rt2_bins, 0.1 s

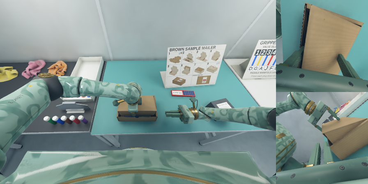R 330 -168 121, 0 100 0, 88 0 -48, 9. L 384 25 102, 18 -1 -98, 98 2 18, 88. Base. Head 0 55. Camera 97 0 667, 57 0 -82, 0 -100 0

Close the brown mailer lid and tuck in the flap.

0 128 128 128 128 128 128 233 126 128 129 126 133 128 0 128 128 128 128 128
